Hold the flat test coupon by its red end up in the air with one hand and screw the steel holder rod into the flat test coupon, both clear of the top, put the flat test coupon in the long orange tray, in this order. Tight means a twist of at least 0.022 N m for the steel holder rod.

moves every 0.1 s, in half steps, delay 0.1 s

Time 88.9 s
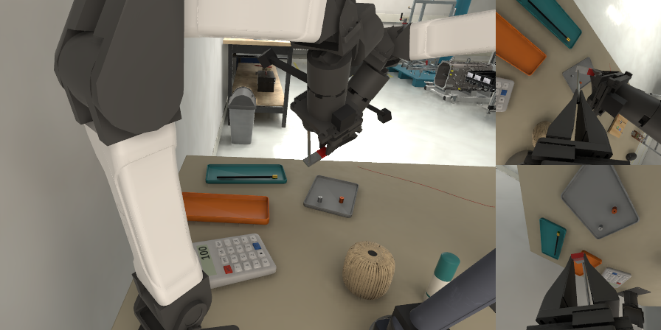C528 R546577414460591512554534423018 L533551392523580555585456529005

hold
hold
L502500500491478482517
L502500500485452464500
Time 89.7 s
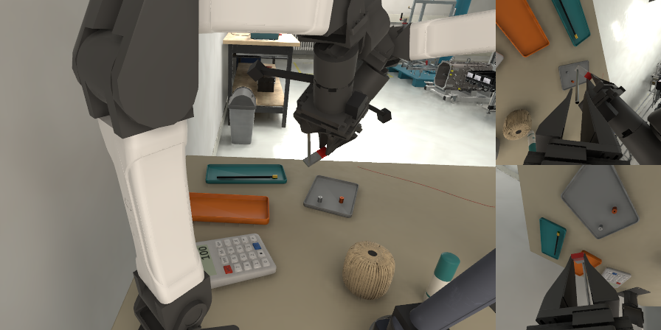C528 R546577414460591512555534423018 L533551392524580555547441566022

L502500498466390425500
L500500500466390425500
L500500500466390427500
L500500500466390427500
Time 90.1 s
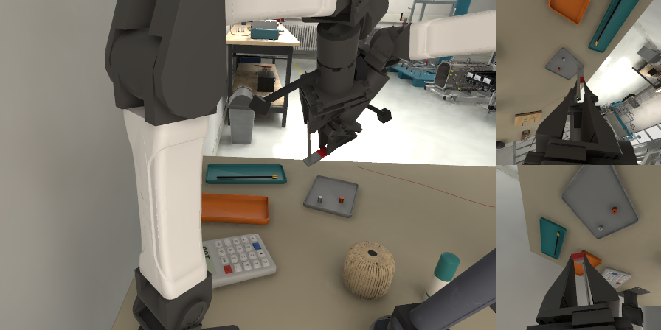C528 R546577414460591512555534423018 L533551392525580554463456582022

L502500500466390427500
L500500500466390425500
L502500502466388425500
L500498502468390425500
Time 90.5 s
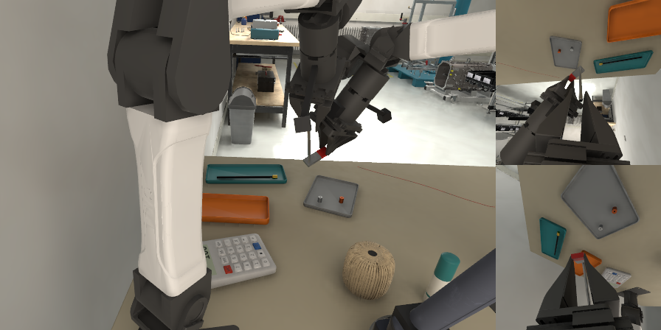C528 R546577414460591512555534423018 L533552392524581554407504537022

L500496500468390425500
L498496498468388425500
L498496500468388425500
L500498500468390425500
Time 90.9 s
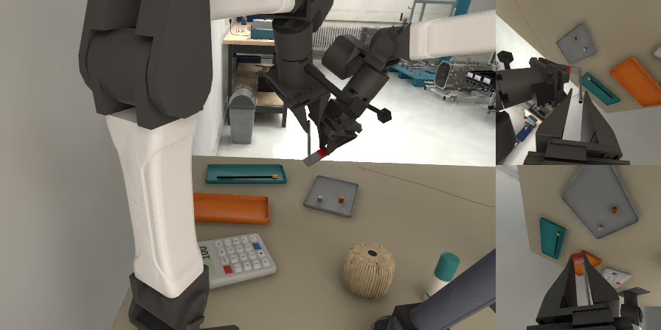C528 R546577414460591512555534423018 L533551392524581554420548464022

L500500500468390425500
L500500500468396429500
L496500502479428451500
L498498502491466476500
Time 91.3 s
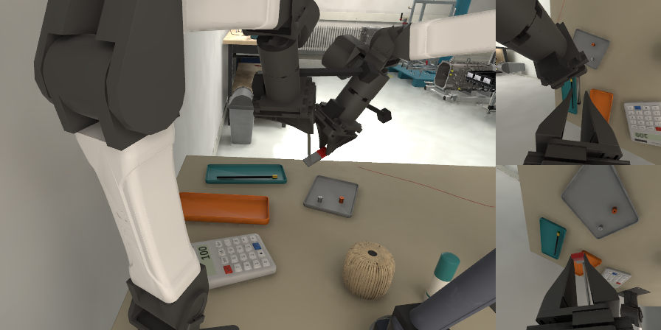C528 R546577414460591512555534423018 L533552392524581554489558419022

L500498500
hold
L500500496500504502478
L502500496506524516500
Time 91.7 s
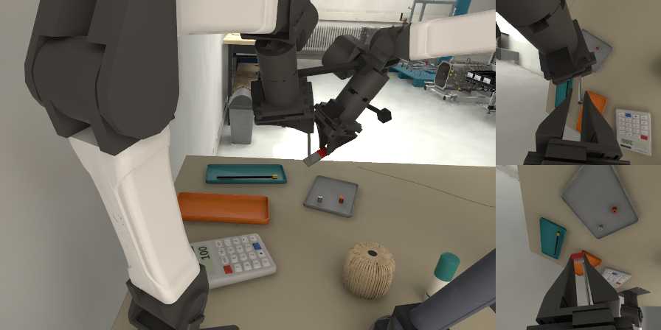C528 R546577414460591512555534423018 L533551392524580554498556417022

L502498496515550532500
L502496500523578551500
L502494500530598563500
L504494500532608571500
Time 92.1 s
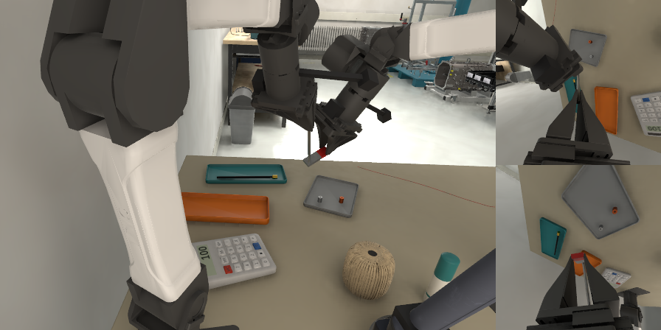C528 R546577414460591512555534424018 L533552392523581554457558431005

L500492502534610573500
L502492502534610571500
L502490500534610571500
L502490500536612571500
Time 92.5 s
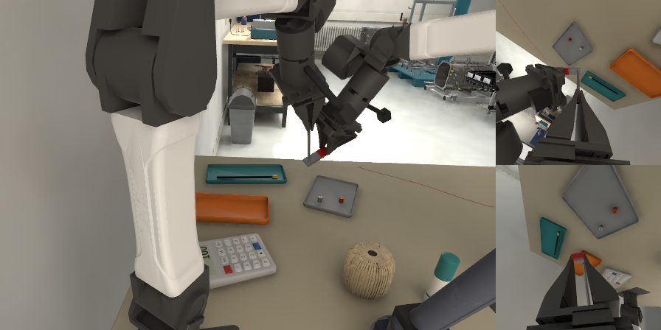C528 R546577414460591512555534424018 L533553392523581553405531494005

L502490500536612571500
L502490502536612571500
L504488502534612571500
L504488502534614573500
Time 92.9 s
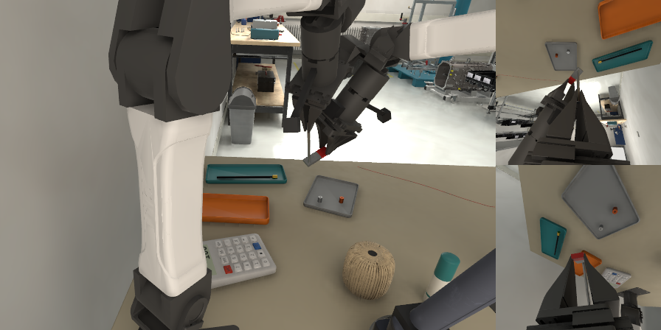C528 R546577414460591512555534424018 L533553392523581554423481561005

L504488502536614573500
L504492500536612571500
R498492504 L504492500534612571500
L504494500534612571500
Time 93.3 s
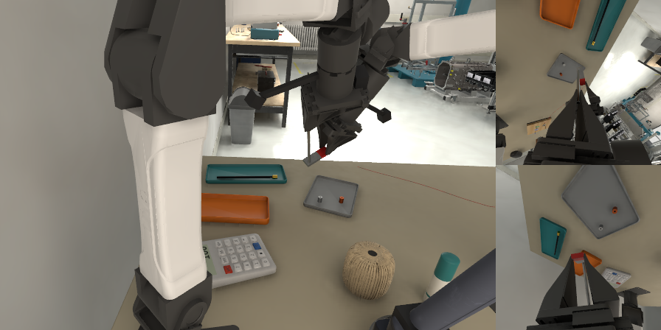C528 R546577414460591512555534424018 L533552392523581554500444583005

L504494500534610571500
L504496500534612571500
L504496500530604567500
L506498498521572545500
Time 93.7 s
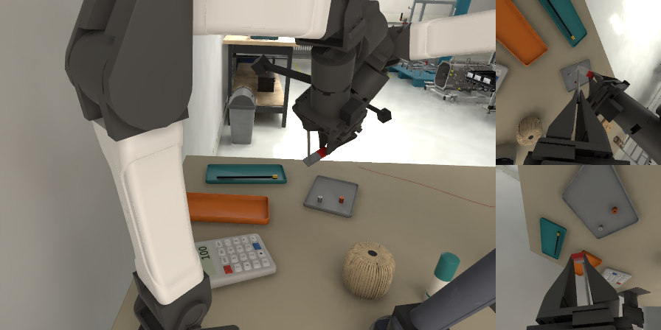C528 R546577414460591512555534424018 L533551392523581555575449543005

hold
L506500498502512504500
hold
hold
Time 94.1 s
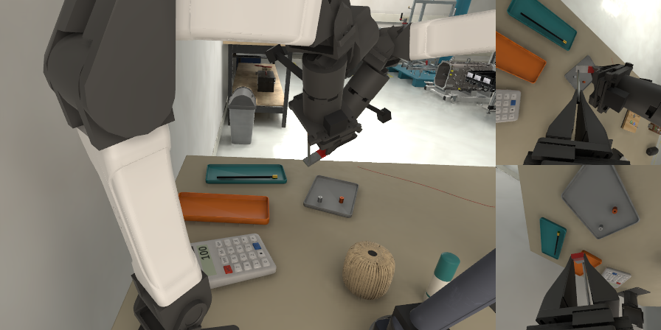C528 R546577414460591512555534424018 L533551392523580555589460521005

L504498498493478482517
L504498498485452464500
L502498500476422445500
L502500500470404433500
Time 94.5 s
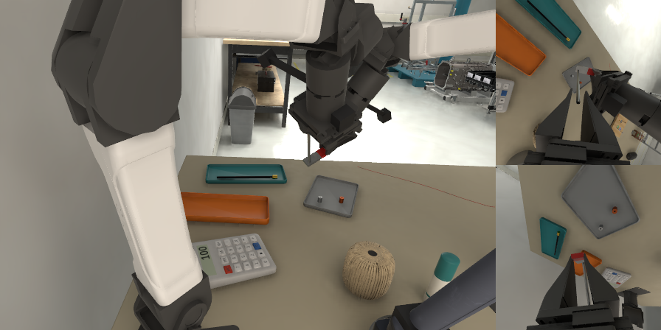C528 R546577414460591512555534424018 L533551392524580555577450540022

L502500500468394427500
L504500498466392427500
L502500498466390425500
L500502500466388425500
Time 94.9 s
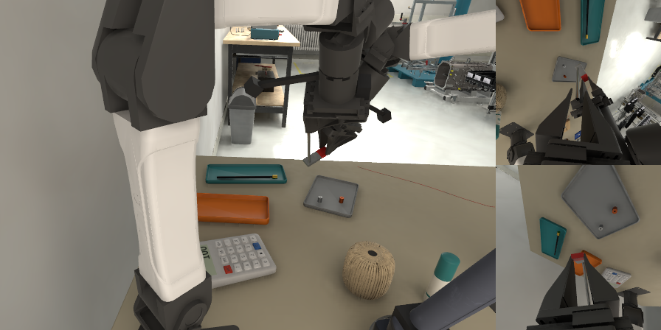C528 R546577414460591512555534424018 L533551392524580554506443582022

L500502500466390425500
L502500500466390425500
L502500500466390425500
L502500500466390427500
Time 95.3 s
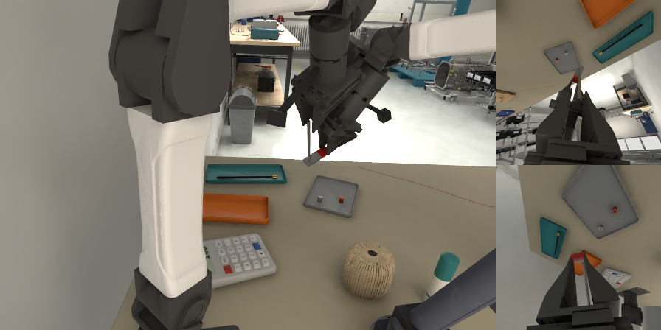C528 R546577414460591512555534424018 L533551392525580555428478565022

L500500502466390427500
L500498502466390425500
L498498500468390425500
L500496498468390425500
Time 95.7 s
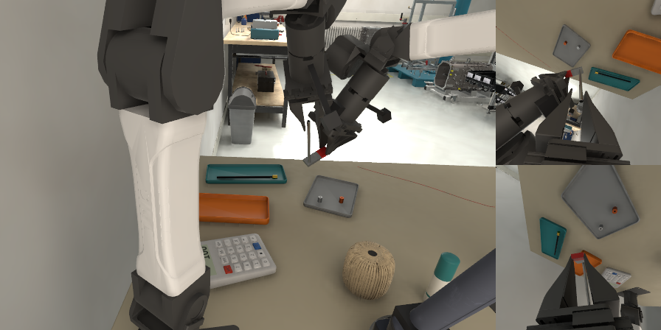C528 R546577414460591512555534424018 L533552392524581554404529500022

L500496498468390425500
L500498500468390425500
L498500500466390425500
L498500502468396429500
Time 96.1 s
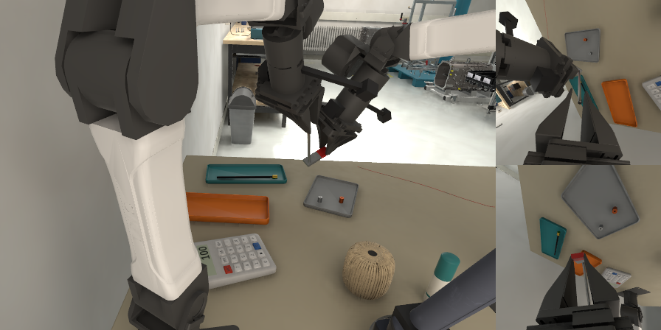C528 R546577414460591512555534424018 L534551392524580554452559435022

L498500502479430453500
L496498502491466478500
L500498500
hold
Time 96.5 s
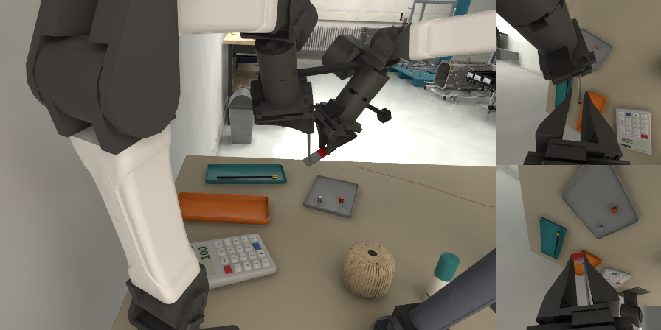C528 R546577414460591512555534424018 L533551392524581554498556417022

L502498498502504500478
L500498498508524514500
L502498498515550532500
L502496500523578551500
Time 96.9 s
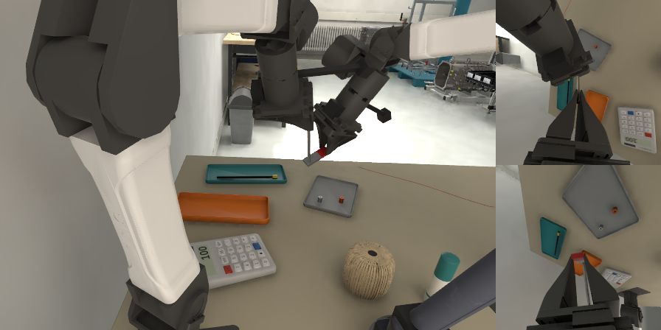C528 R546577414460591512555535424018 L533552392524581554488558419005

L502496500530598565500
L502494500534610571500
L500494502534612573500
L502492502534610573500
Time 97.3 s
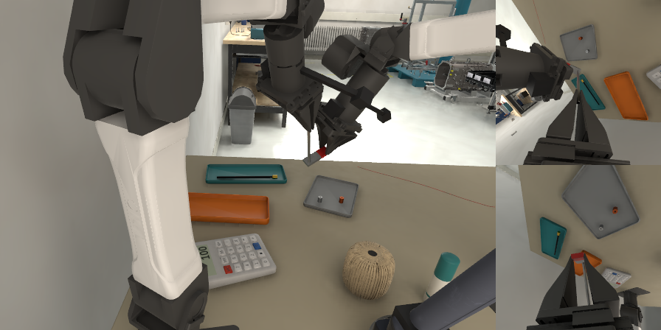C528 R546577414460591512555535424018 L533552392524581554423550459005

L502490502534610571500
L502490502536610571500
L502490502536612571500
L502488502536612571500
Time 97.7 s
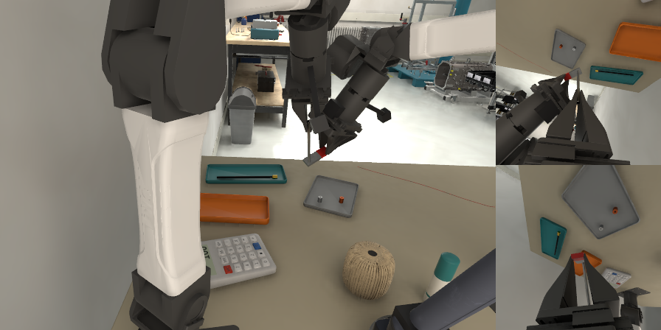C528 R546577414460591512555535424018 L533553392523581554405507531005

L504488502534612571500
L504488502534610571500
L504488500536612571500
L504490500536612571500
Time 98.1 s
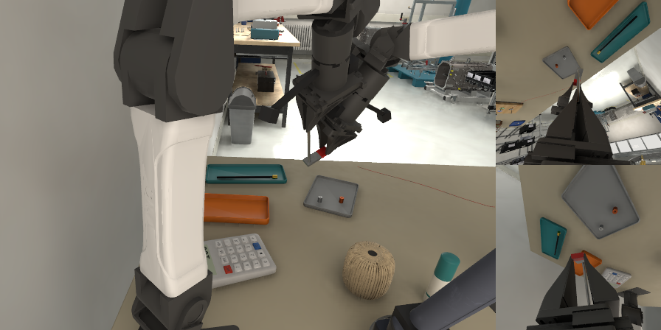C528 R546577414460591512555535424018 L533552392523581553457459580005

L504492500534614571500
L504492500534612571500
L504494500534612571500
L502496500534612573500
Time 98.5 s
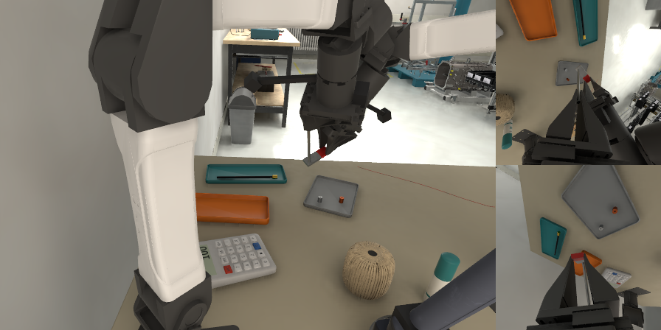C528 R546577414460591512555534424018 L533552392524581554541441570005

L502496500532606571500
L504498498523574547500
hold
L504498500504510506500
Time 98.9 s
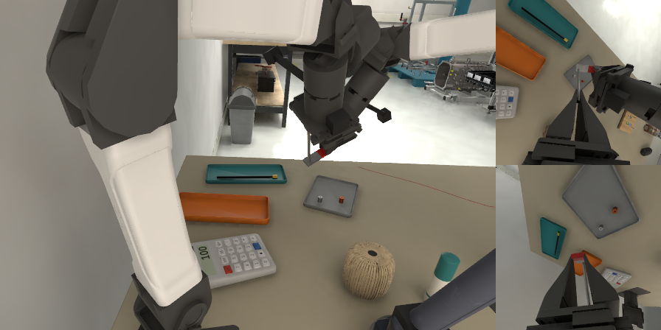C528 R546577414460591512555535424018 L533552392524581554588459523005

hold
hold
L500498502494478484517
L500498502487454466500
L500498502479424449500
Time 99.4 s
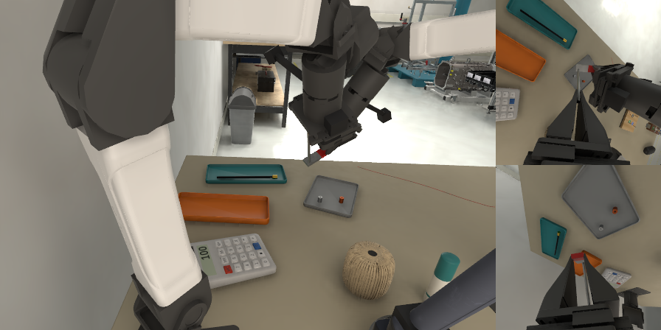C528 R546577414460591512555535424018 L533552392524581554587457525007

L502498500472406437500
L502498500468396431500
L502500498468394429500
L502500498468394429500
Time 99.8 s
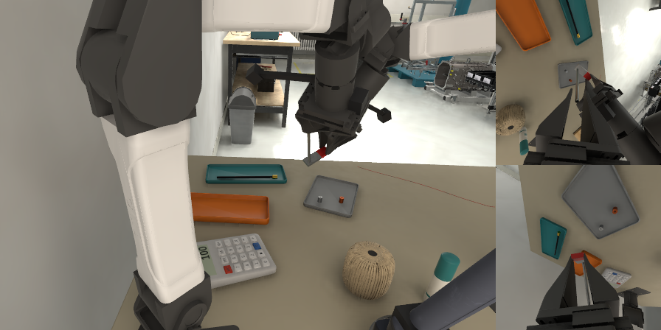C528 R546577414460591512555535424018 L533551392524580555538440571022

L500500500466392427500
L500500502466392427500
L500500500468398431500
L502500500479432455500
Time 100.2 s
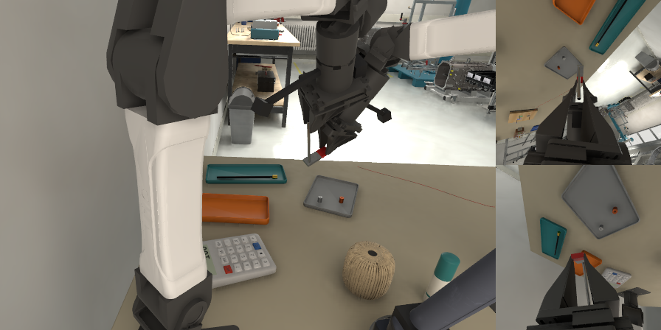C528 R546577414460591512555535424018 L533551392525580554457459580022

hold
hold
hold
L500500502506522516478
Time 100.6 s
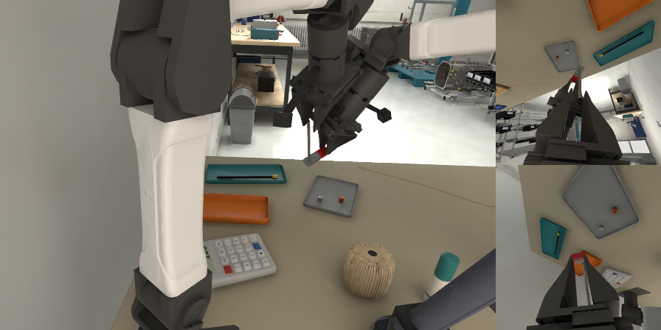C528 R546577414460591512555535424018 L533551392524580554428477566022

L500500502515548534500
L498502502521576551500
L500504500528594563500
L498504500532604571500
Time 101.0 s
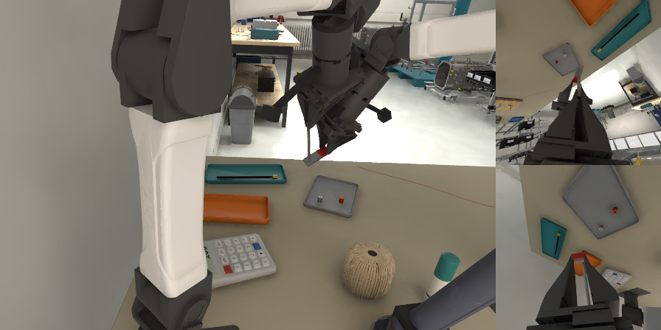C528 R546577415460591513554535424018 L533551392525580554453461579005

L498502502534608575500
L498502502532608575500
L498502504534608575500
L500502504534610575500
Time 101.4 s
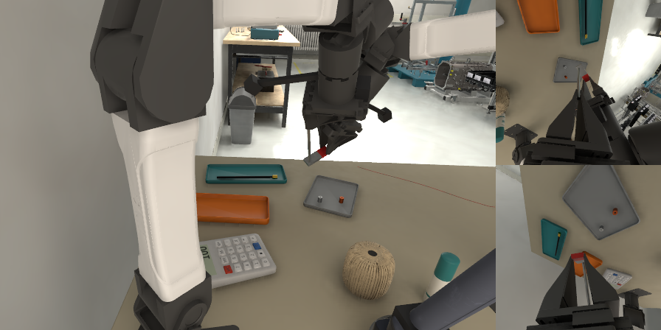C528 R547577415460591513554535423018 L533551392525581554532441574005

L500504504532602569500
L504504502521570547500
L504504502511534524500
hold
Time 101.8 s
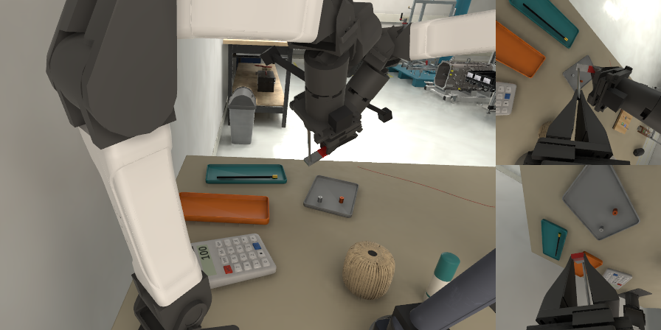C528 R547577415460591513554535423018 L533551392524580554587457525005

hold
L502504504500502502521
hold
hold
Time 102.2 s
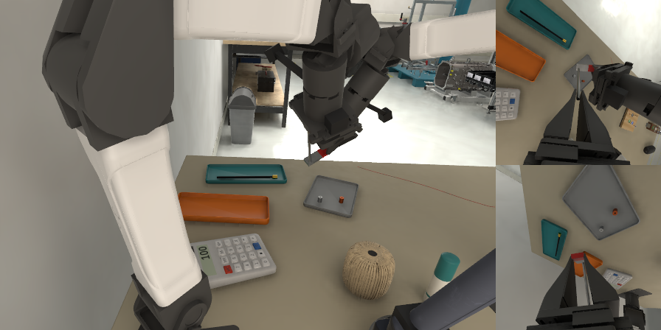C528 R547577415460591513554535423018 L533551392524580554589459522020

L502502502
R496494498500502506500 L500494504496498496500
R498496496496512510500 L496482506486486488500
R500498492492520516500 L492468510475470481500
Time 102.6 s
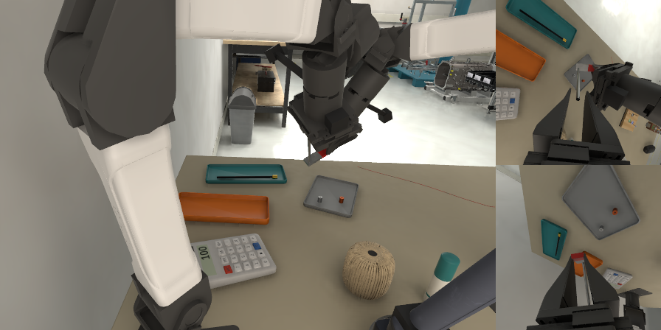C528 R547577415460591513552535422018 L533551392524581553588458523026

R502498492489526518500 L490460516469456475500
R504498494489528518500 L490464516465448471500
R502498498490528516500 L490472516461444467500
R502498496490526516500 L490482514459444463500
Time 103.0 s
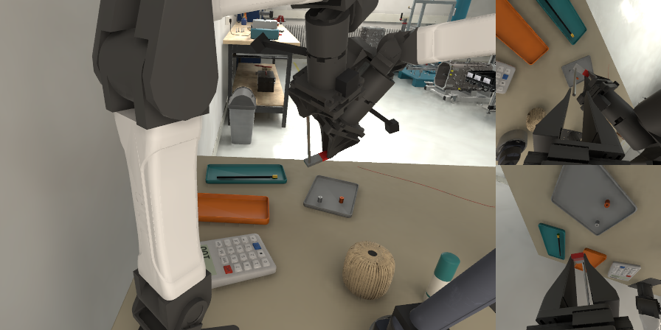C528 R548578413454588513536532412018 L532544395525586543569453554026

R500496496492522516500 L490488514459448459500
R500496496492520514500 L488494512459452457500
R500496496492520514500 L488500512461454453500
R500496496492520512500 L488506510465454451500
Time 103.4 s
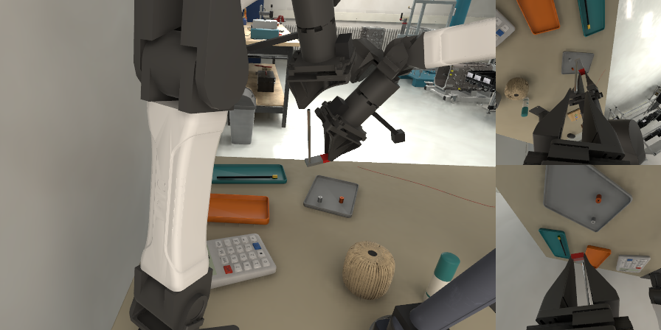C528 R548579412449585515520528406018 L530542398537588530533457584026

R500494496494518512500 L486512506468454447500
R498494496494518514500 L488518506474454445500
R498494496494518514500 L490522500478454443500
R498496496492520514500 L496524496484454442500
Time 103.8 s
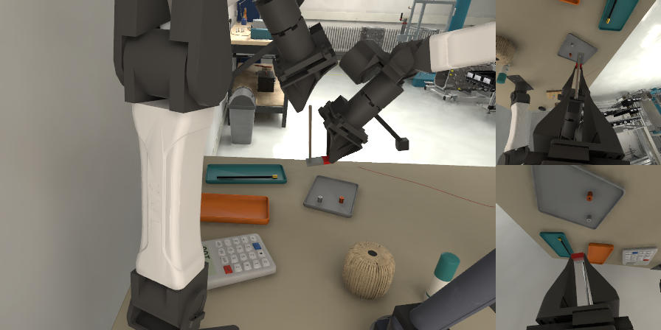C528 R549580410446583517507524403018 L528545399557577528493470595026

R496496496492520514500 L500526494490454440500
R498496496492522514500 L506532494496454440500
R498496494492524516500 L514540496502452440500
R496496492489530518500 L524548501508456442500
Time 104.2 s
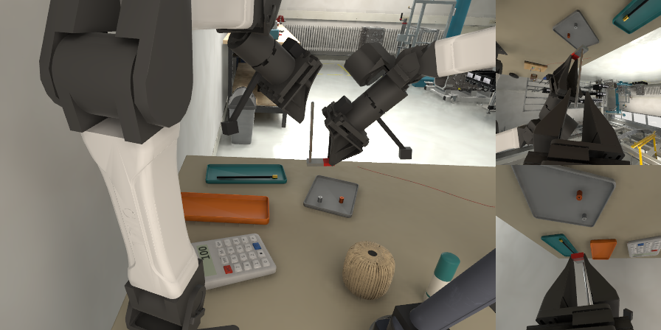C528 R549581409443580519492518402018 L528550399572554545456484589026

R494496488485536522500 L526552511516460444500
R494498488485540524500 L528542515519476455500
R494498490487536522500 L522524513511498474500
R496496496490526516500 L514502512506510490500
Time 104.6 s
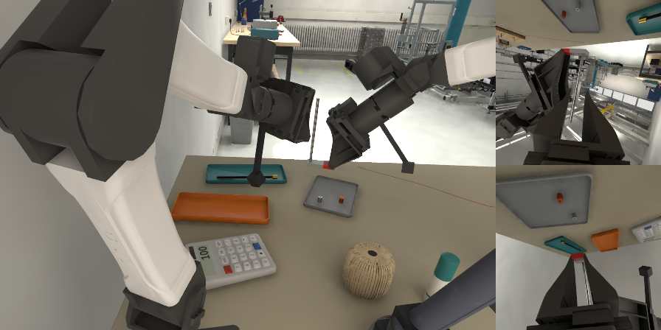C528 R548582406439575525468505405018 L533559401572526564435495575026

R496492502496514510500 L510496506502510496500
hold
L500502502
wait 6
L506500506
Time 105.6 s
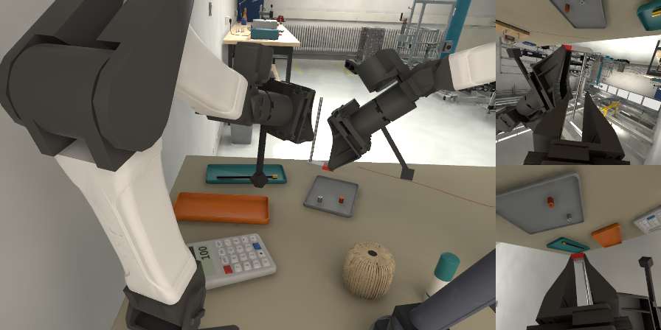C528 R548582405438574527460500408018 L534559402576523561438496579026

L510500512500502498500
L515498518
L523496517500502496500
L523496521
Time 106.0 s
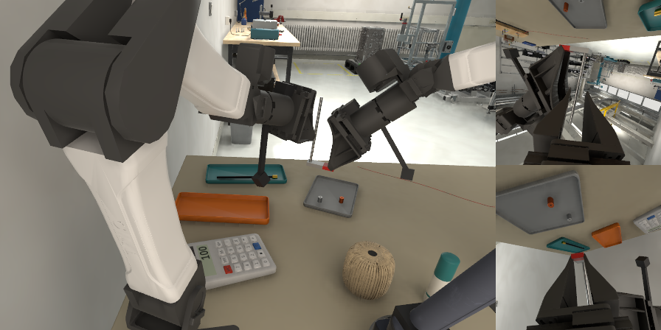C528 R548582405438574527460500408018 L536559404577523560439496579026

L525498519
L520500515
L516498512
hold
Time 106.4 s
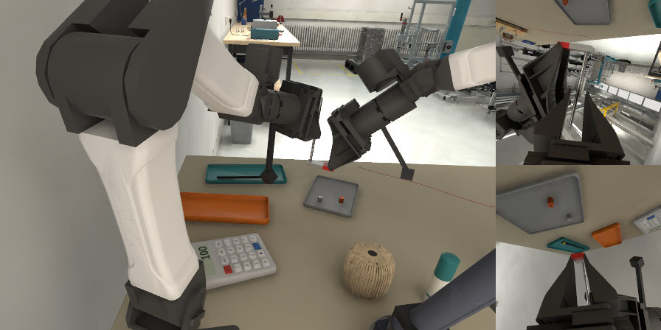C528 R548582405438574527460500408018 L540559407577522560439497579026

L506496506
hold
hold
L502498502500500498474
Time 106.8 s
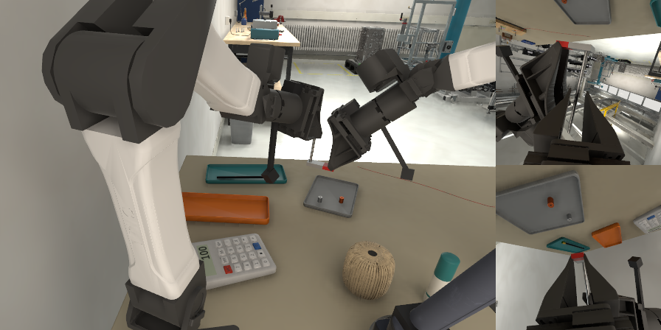C528 R548582405438574527460500408018 L540559407577522560439497579026

hold
hold
hold
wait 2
R498492504504502504517
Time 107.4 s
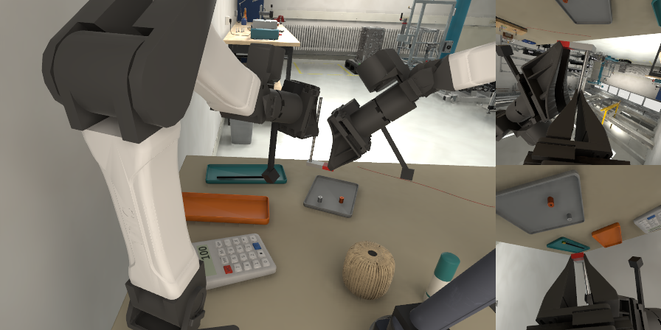C528 R548582406438573527460500408018 L541559407577522560439497579005

hold
hold
hold
R504492502 L486502508496498498500
R510488498 L458508517488494496500
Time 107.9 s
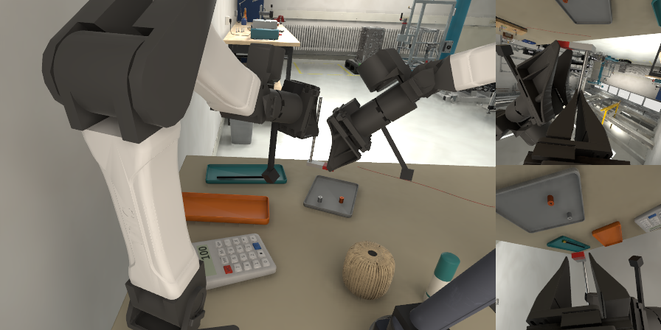C528 R548582406437573528460500408035 L540559407577522560439497579005

R518484493 L431516522474484491500
R526484491500500500500 L410524519456472483500
R532484489 L408528509443466478500
R534486487 L416524498439462474500
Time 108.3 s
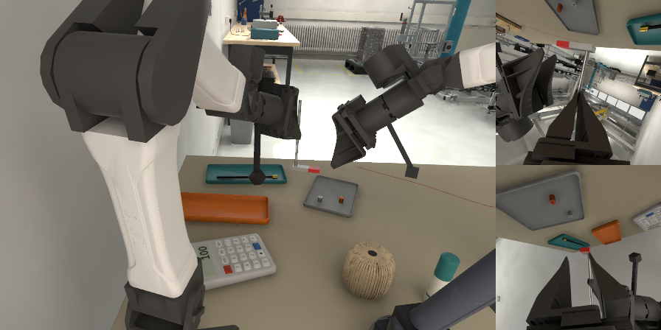C528 R550579405437572529460501408035 L529564410573529563432513572005

R536486485 L426518492439458472500
R536486485 L436512486443456470500
R536486483 L441508482445454470500
R536488483 L445506480445454470500
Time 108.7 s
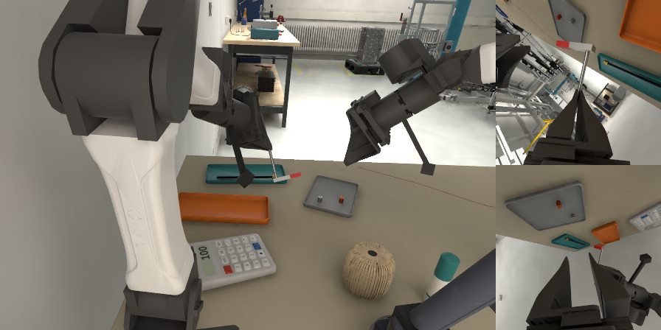C528 R557577403437572529460501409035 L514570408561545565423550539005

R536488483 L447506478445452470500
R536490483 L449506477447450472500
R535490481 L451506479449448471500
R535490481 L455506479451446471500
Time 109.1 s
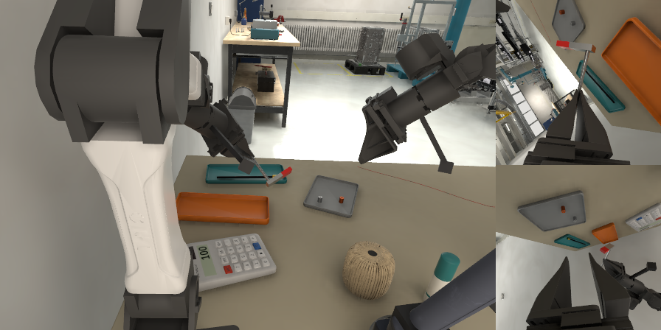C528 R563574400437572529460501409035 L504574403551559563429570492005

R535490481 L455510477451444469500
R533492481 L455516477453444469500
R533494479 L457534475453442471500
R533494479 L457552473453442471500
